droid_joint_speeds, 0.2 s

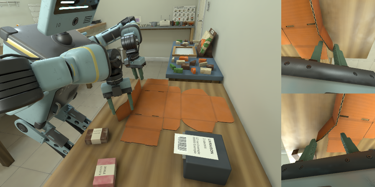R joints 150 38 -105 122 97 -84 150, 458 -157 65, 17 -10 -98, 92 38 12, 66. L joints 150 37 -105 122 97 -85 151, 455 158 64, 17 11 -98, -93 36 -12, 29. Torso joints 284. Base. Camera 660 -635 438, -21 83 -51, 97 22 -5

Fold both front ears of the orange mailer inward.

[0.04, -0.38, -0.16, -0.31, -0.27, -0.33, -0.18, 0.75, 0.04, -0.38, -0.14, -0.33, -0.25, -0.33, -0.19, 1.00, 0.000, 0.000, 0.000, 0.00]
